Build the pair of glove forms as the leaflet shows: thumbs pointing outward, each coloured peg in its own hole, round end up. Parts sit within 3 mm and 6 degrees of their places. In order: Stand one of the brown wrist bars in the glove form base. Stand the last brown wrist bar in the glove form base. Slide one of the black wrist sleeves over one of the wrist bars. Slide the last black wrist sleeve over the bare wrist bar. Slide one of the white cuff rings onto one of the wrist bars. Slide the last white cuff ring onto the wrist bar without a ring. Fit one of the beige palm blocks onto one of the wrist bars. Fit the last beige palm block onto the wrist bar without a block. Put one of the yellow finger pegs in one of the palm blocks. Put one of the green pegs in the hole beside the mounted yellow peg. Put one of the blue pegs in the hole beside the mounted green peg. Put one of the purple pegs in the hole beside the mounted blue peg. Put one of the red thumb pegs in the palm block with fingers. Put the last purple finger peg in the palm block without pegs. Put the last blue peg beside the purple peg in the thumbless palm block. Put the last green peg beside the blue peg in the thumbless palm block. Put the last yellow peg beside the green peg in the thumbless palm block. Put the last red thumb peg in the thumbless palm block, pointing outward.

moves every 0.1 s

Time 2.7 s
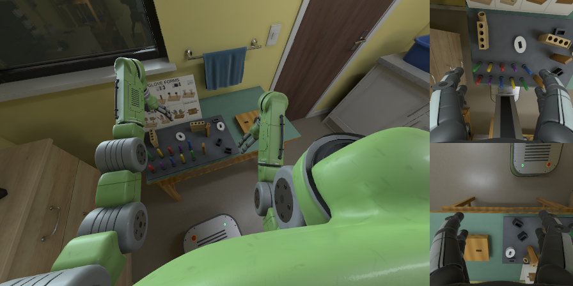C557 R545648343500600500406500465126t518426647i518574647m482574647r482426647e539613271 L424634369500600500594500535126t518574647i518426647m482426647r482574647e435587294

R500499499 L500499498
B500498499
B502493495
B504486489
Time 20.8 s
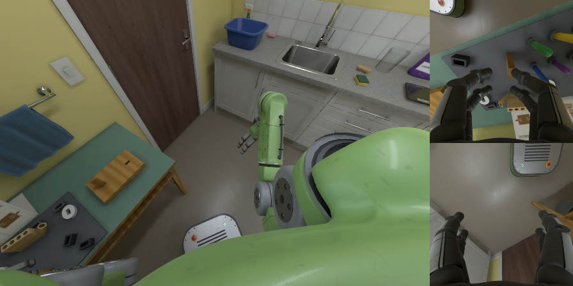C557 R545648343500600500406500465126t518426647i518574647m482574647r482426647e539613272 L329669219490598514421501439032t518524646i518476647m482475647r482525647e408632221

L497502474499491500500
L499500486
hold
L501499500
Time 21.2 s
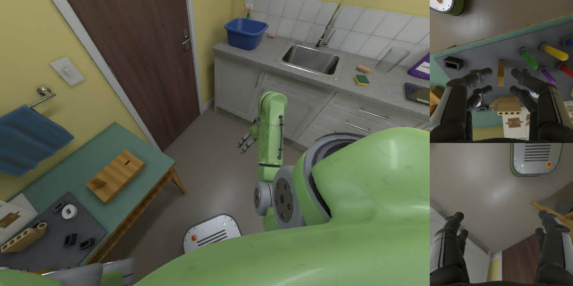C557 R546648343500600500406500465126t518426647i518574647m482574647r482426647e540613272 L329669214489598513425500434032t518524646i518476647m482475647r482525647e408632218

hold
hold
hold
L501504500
L501510500
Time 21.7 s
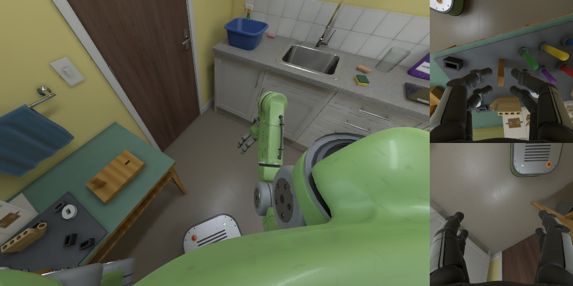C557 R545648343500600500406500465126t518426647i518574647m482574647r482426647e540613272 L329670214489599513424500434032t518524646i518476647m482475647r482525647e408632219

L501515499
L501516500
L501515500
L501512500
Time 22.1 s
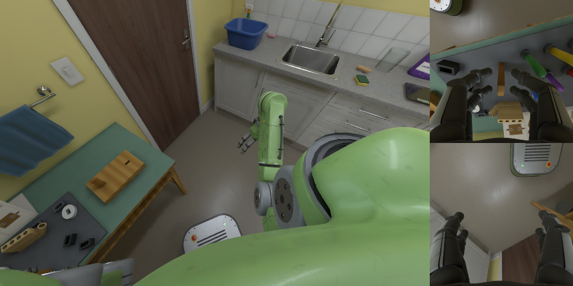C557 R546648343500600500406500465126t518426647i518574647m482574647r482426647e540613272 L329677214489599513424500435032t518524646i518476647m482475647r482525647e409634219

L501507499
hold
hold
L502499500
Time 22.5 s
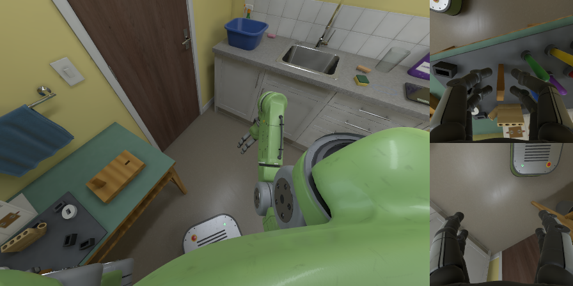C557 R545648343500600500406500465126t518426647i518574647m482574647r482426647e540613272 L329679214489599513424500434032t518524646i518476647m482475647r482525647e409634219

Lm500508500r500492500
Lm500507501r500493501
Lm500508501r500492501
Lm500508500r500492500
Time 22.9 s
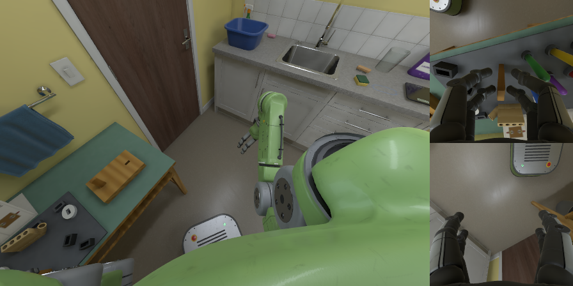C557 R545648343500600500406500465126t518426647i518574647m482574647r482426647e540613272 L329679214489599513424500434032t518524646i518476647m482483648r482517648e410635219

Lm500507499
Lr500496499
Lm500504498r500495498
Lm500506498r500493498
Lm500508497r500491497
Lm500510496r500490496
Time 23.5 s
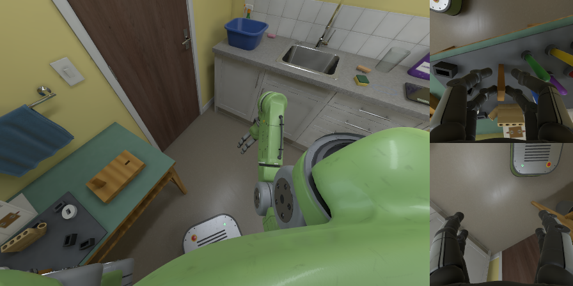C557 R545648343500600500406500465126t518426647i518574647m482574647r482426647e540613272 L329679214489599513424500434032t518524646i518476647m482487647r482513647e410635219

Lm500511496r500489495
Lm500513495r500488495
hold
L501498499
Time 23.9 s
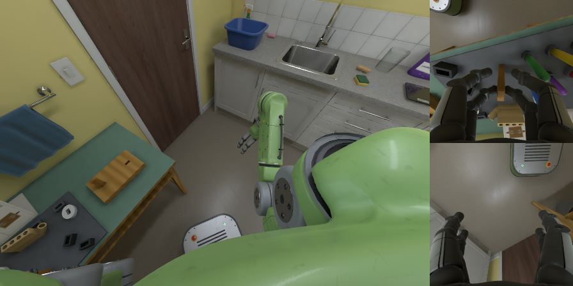C557 R545648343500600500406500465126t518426647i518574647m482574647r482426647e540613272 L329679214489599513424500434032t518524646i518476647m482487647r482512647e410635219

L501490499
L501481501
L504478510500502500500
L507480521500505500500
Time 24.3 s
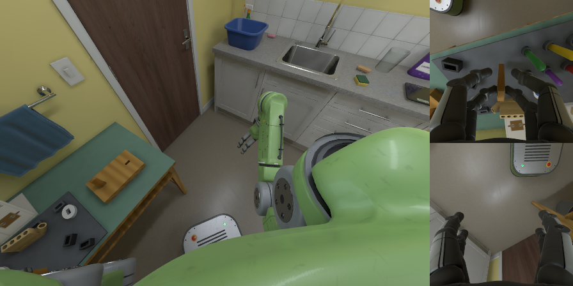C557 R546648343500600500406500465126t518426647i518574647m482574647r482426647e540613272 L330672217489599513423500436032t518524646i518476647m482487647r482512647e409633219

L512484535500509500500
L515487547500512500500
L517491552500514500500
L517494554500516499500
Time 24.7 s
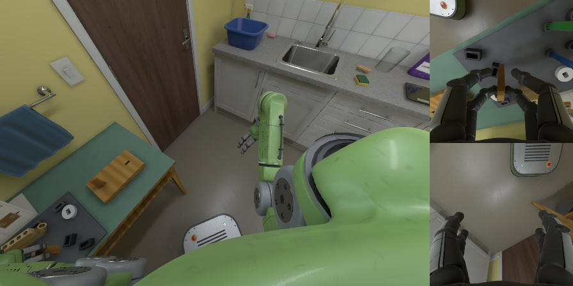C557 R545648343500600500406500465126t518426647i518574647m482574647r482426647e539613272 L335667234490599514414499448032t518524646i518476647m482487647r482512647e413633225

L517496554501517499500
L516496554501517500500
L516497554501518500500
L517497554501519499500
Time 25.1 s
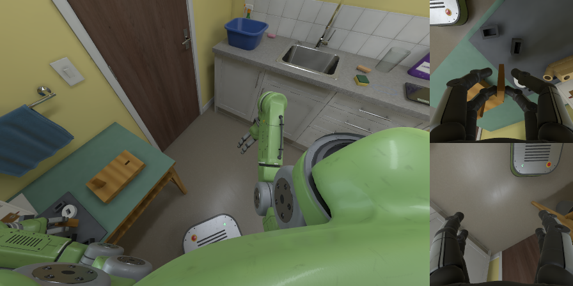C557 R545648343500600500406500465126t518426647i518574647m482574647r482426647e539613272 L342666260495599516403499476032t518524646i518476647m482487647r482512647e415633232

L517498553501519499500
L517498553501519500500
L517498553501519500500
L516499554501519500500
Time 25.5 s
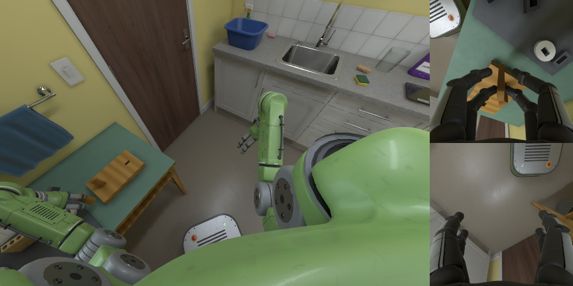C557 R545648343500600500406500465126t518426647i518574647m482574647r482426647e539613272 L350666283501599516400500504032t518524646i518476647m482487647r482512647e414631240

L516499554501518500500
L517499554501518500500
L516499554501518500500
L517499554501517500500
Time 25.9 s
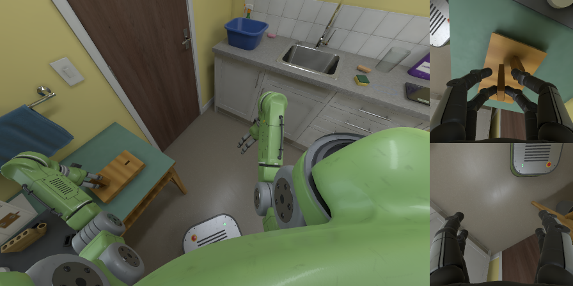C557 R546648343500600500406500465126t518426647i518574647m482574647r482426647e539613272 L356666304505599516404500527032t518524646i518476647m482487647r482512647e412628251

L517500554501516500500
L516501553501516500500
L515501550501514500500
L513502544501511501500
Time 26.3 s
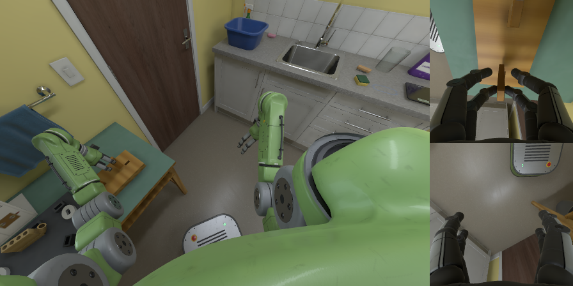C557 R546648343500600500406500465126t518426647i518574647m482574647r482426647e539613271 L363667327509599514413501549032t518524646i518476647m482487647r482512647e409622264

L509506531502507501500
L505508517502504500500
L503505506
hold
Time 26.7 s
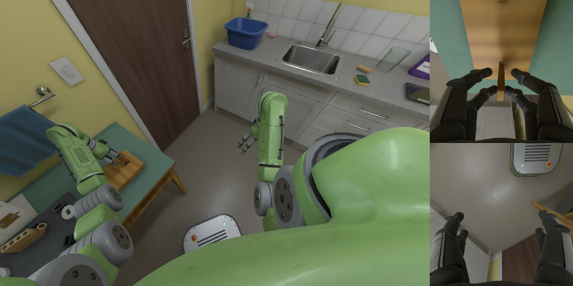C557 R546648343500600500406500465126t518426647i518574647m482574647r482426647e539613271 L366669336510599514417501555032t518524646i518476647m482487647r482512647e409620269

hold
L499499499
hold
hold
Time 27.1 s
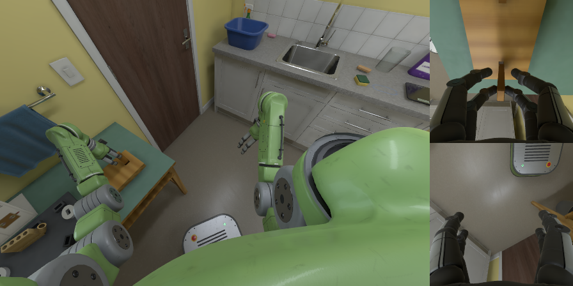C557 R546648343500600500406500465126t518426647i518574647m482574647r482426647e539613271 L365670336510598514417500555032t518524646i518476647m482487647r482512647e409620269

L500502499
L500504498499499500500
L500505498
L501506499
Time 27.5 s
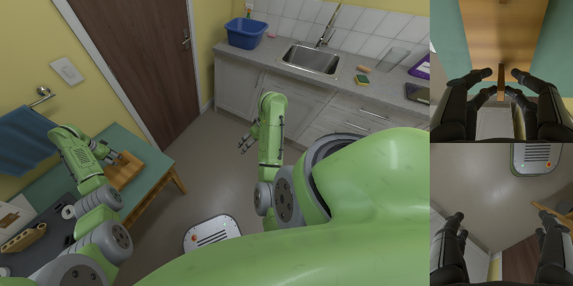C557 R546648343500600500406500465126t518426647i518574647m482574647r482426647e539613271 L365672336510599513416501554032t518524646i518476647m482487647r482512647e409620269

L501507499
L501508499
L500508499
L500508499
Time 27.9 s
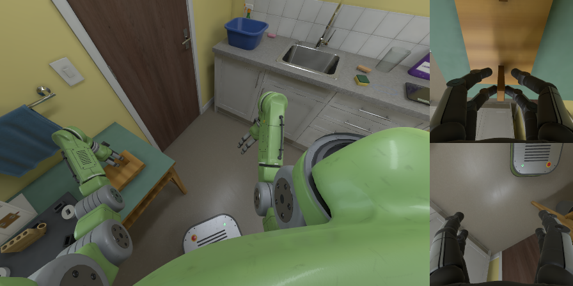C557 R546648343500600500406500465126t518426647i518574647m482574647r482426647e539613271 L365675336510599513416501554032t518524646i518476647m482487647r482512647e409621269

L501505499
hold
L501500499
hold
Lm500492500r500508500
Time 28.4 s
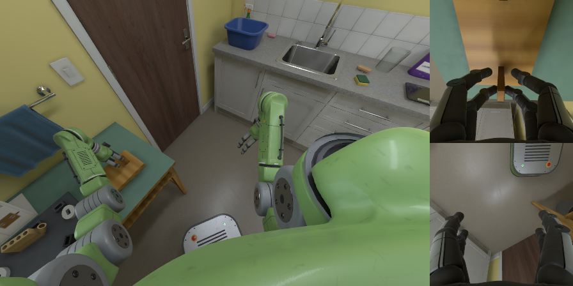C557 R546648343500600500406500465126t518426647i518574647m482574647r482426647e539613271 L365676336510599514416501554032t518524646i518476647m482487647r482512647e409622269

Lm500494499r500506499
Lm500494499r500506499
Lm500492500r500508500
Lr500507501
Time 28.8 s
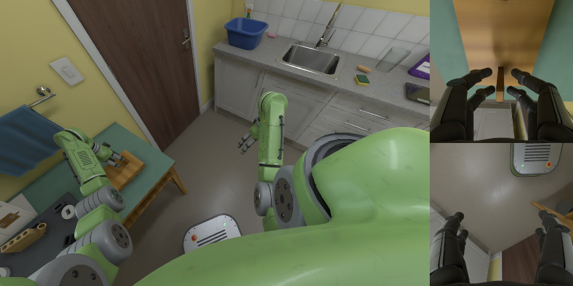C557 R546648343500600500406500465126t518426647i518574647m482574647r482426647e540613271 L365677336510599513416501554032t518524646i518476647m482481646r482518646e409622269

hold
hold
hold
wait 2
L501490499t500505500i500495500m500495500r500505500
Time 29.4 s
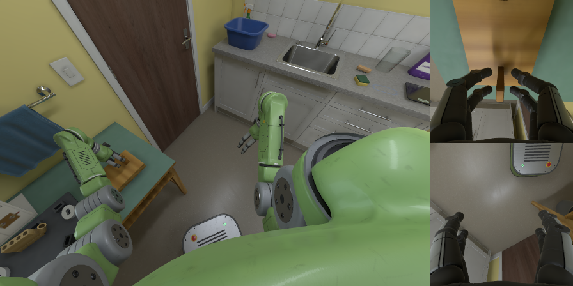C557 R546648343500600500406500465126t518426647i518574647m482574647r482426647e539613271 L365677336510599514416501554032t518524646i518476647m482476646r482524647e409622269

L501480499
L500475496500501500500
L499476491m500499500
L498483479499503500500
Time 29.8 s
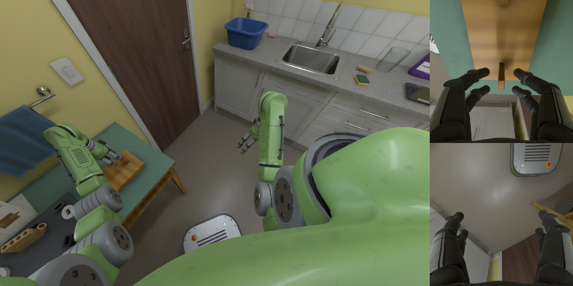C557 R546648343500600500406500465126t518426647i518574647m482574647r482426647e539613271 L365667334510599514417500555041t518529646i518471647m482471646r482529647e409620268

L497492465498505501500
L495500453498507501500
L494504447498508501500
L494508444497509502500
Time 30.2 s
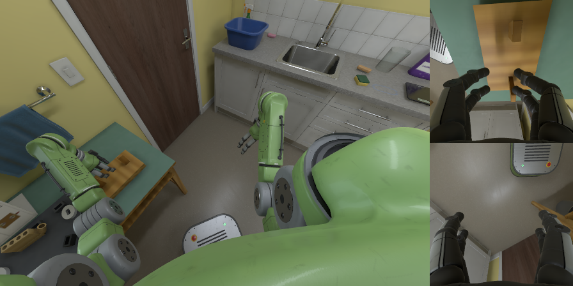C557 R546648343500600500406500465126t518426647i518574647m482574647r482426647e539613271 L363666317509599511422500562042t518529646i518471647m482471646r482529647e411624258

L494509444497510502500
L494511445497510502500
L494512446497510502500
L495512446497511502500
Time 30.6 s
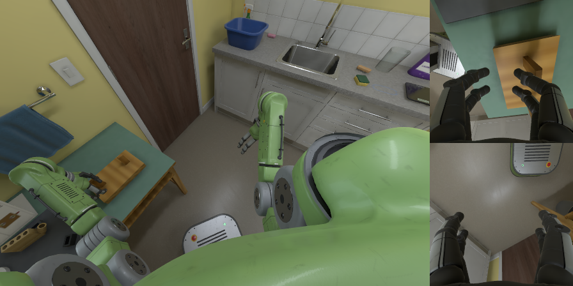C557 R546648343500600500406500465126t518426647i518574647m482574647r482426647e539613272 L360671293507600507432499573042t518529646i518471647m482471646r482529647e417628246

L495512445497511502500
L494512445497510502500
L494513445497510503500
L494513445497510503500
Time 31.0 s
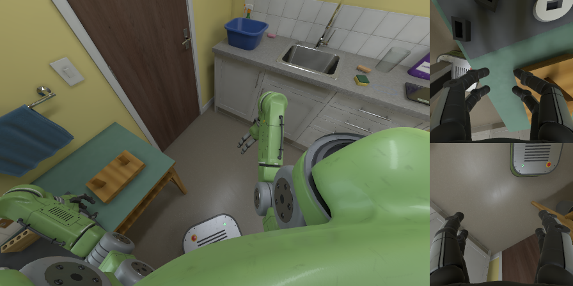C557 R545648343500600500406500465126t518426647i518574647m482574647r482426647e539613272 L358675273504600504442499581042t518529646i518471647m482471646r482529647e423631236

L495514446497509502500
L495513449498508502500
L495513453498507502500
L496512463499505502500
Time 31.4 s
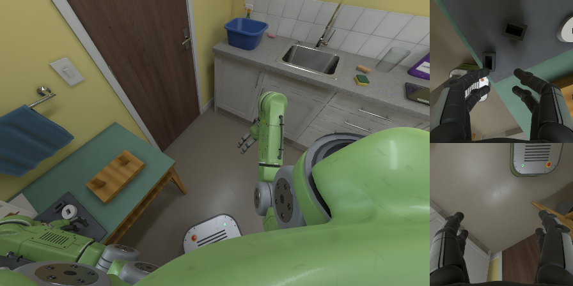C557 R545648343500600500406500465126t518426647i518574647m482574647r482426647e539613272 L355682249501600501454500589042t518529646i518471647m482471646r482529647e427633230

L498510475499503502500
L500505486499502501500
hold
L500500499
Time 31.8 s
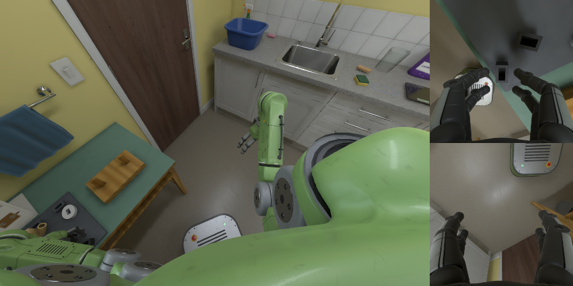C557 R545648343500600500406500465126t518426647i518574647m482574647r482426647e539613272 L354684242500600500457500590042t518529646i518471647m482471646r482529647e429634228

hold
hold
L501505500
L500511500500499500500
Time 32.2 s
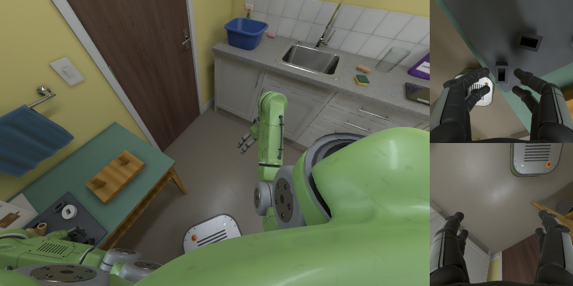C557 R545648343500600500406500465126t518426647i518574647m482574647r482426647e539613272 L354686242500600500457500590042t518529646i518471647m482471646r482529647e429634228

L500515499
L500516499
L500516500
L500513500
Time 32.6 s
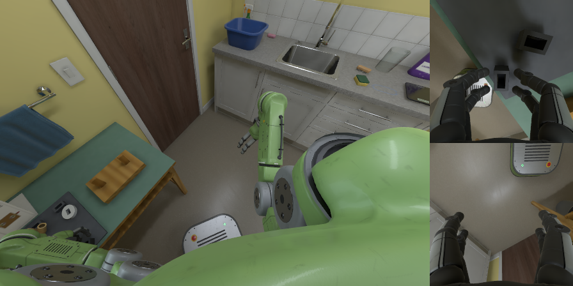C557 R545648343500600500406500465126t518426647i518574647m482574647r482426647e539613272 L353693242500600500456500590042t518529646i518471647m482471646r482529647e429636228

L501507500
hold
hold
hold
Lt500495500i500506500m500505500r500494500
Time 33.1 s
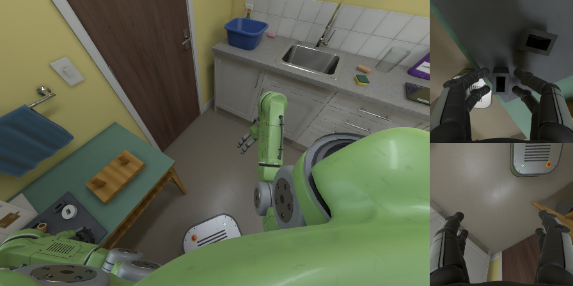C557 R545648343500600500406500465126t518426647i518574647m482574647r482426647e539613272 L354695242500600500456500590042t518529646i518471647m482471646r482529647e429637228

Lt500489500i500511500m500511500r500488500
Lt500496499i500506499m500505499r500494499
Lt500488496i500518494m500518494r500482494
Lt500501500i500500501m500503500r500496500
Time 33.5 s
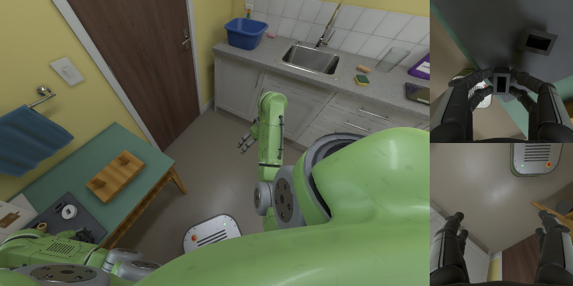C557 R545648343500600500406500465126t518426647i518574647m482574647r482426647e539613272 L354694242500600500456500590026t518522646i518479646m482479646r482521646e429637228

Lt500495499i500507498m500507498r500491497
Lt500485495i500521492m500521492r500478491
Lt500476489i500534482m500534483r500466482
Lt500477489i500534482m500534482r500466482
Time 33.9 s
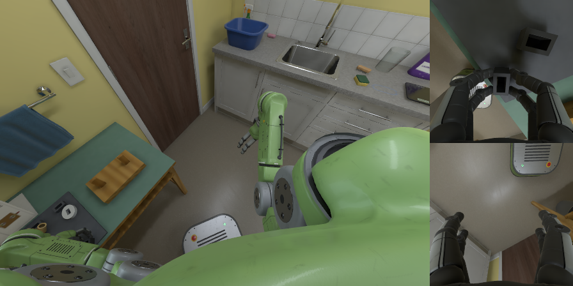C557 R545648343500600500406500465126t518426647i518574647m482574647r482426647e539613272 L354694242500600500456500590022t518519646i518481646m482481646r482518646e429637228

hold
L500495499m500533483
L500488500
L500482506500498500500
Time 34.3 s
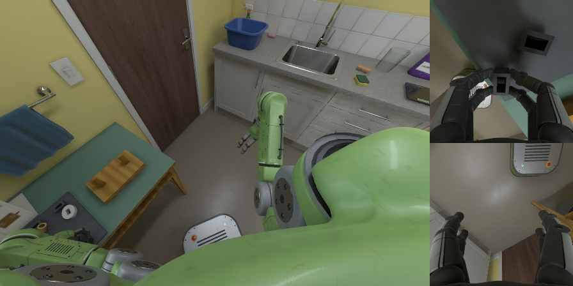C557 R545648343500600500406500465126t518426647i518574647m482574647r482426647e539613272 L353693242500600500456500590021t518519645i518481646m482481645r482518646e429636228

L499480517500496500500
L497478529500494500500
L496476539500492500500
L496476545500490500500
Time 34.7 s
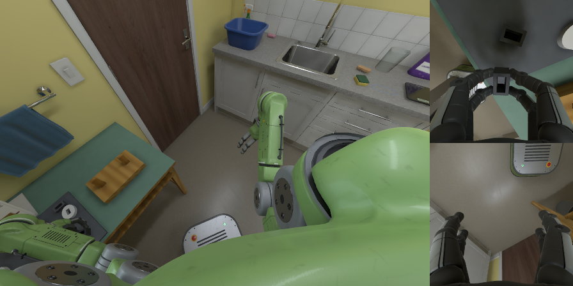C557 R545648343500600500406500465126t518426647i518574647m482574647r482426647e539613272 L352683254500600499449500586021t518519645i518481646m482481645r482518646e425633232

L495476547500489500500
L495477547501488500500
L495477547501487500500
L495477547501487500500
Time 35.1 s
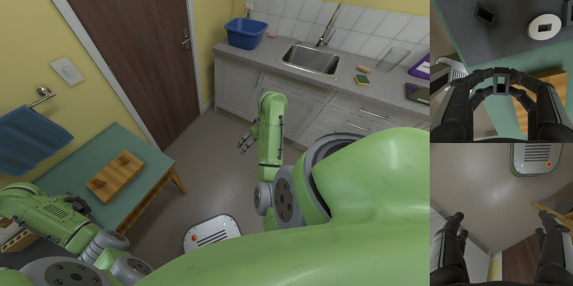C557 R545648343500600500406500465126t518426647i518574647m482574647r482426647e539613272 L350674275500600499434500575021t518519645i518481646m482481645r482518646e417629240

L495477547501488500500
L496478547501488500500
L496480547501488500500
L496484544501490500500
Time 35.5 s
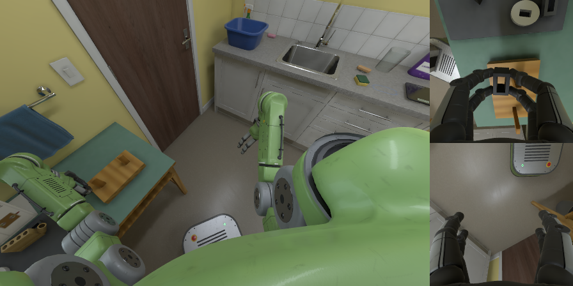C557 R546648343500600500406500465126t518426647i518574647m482574647r482426647e539613272 L348665295500600499422500562021t518519645i518481646m482481645r482518646e408622252

L496489537501492500500
L497497526501495501500
L499506514501497501500
L501508504
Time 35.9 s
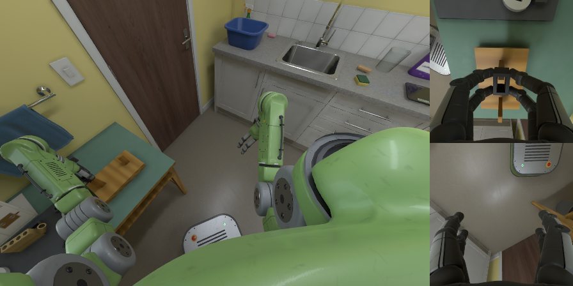C557 R546648343500600500406500465126t518426647i518574647m482574647r482426647e540613271 L347663307500600499417500555021t518519645i518481646m482481645r482518646e404619259

L501504500
hold
hold
hold
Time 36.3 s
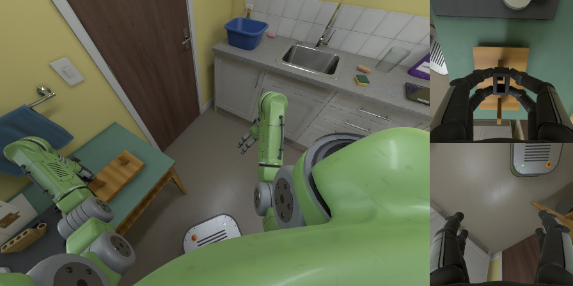C557 R546648343500600500406500465126t518426647i518574647m482574647r482426647e539613271 L346665308500600500416500555021t518519645i518481646m482481645r482518646e404620260

L502501498
L502503498500499500500
L502505498
L501506499
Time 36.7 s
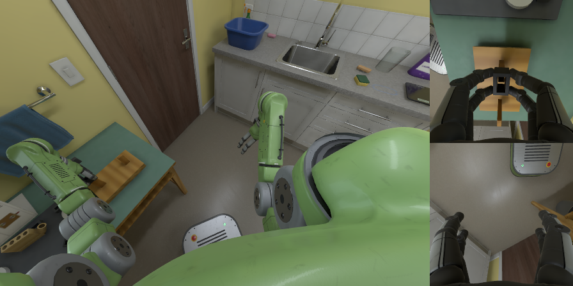C557 R546648343500600500406500465126t518426647i518574647m482574647r482426647e540613271 L347667307500600500416500554021t518519645i518481646m482481645r482518646e405620259

L501506499
L501507499
L501513499
L500518499
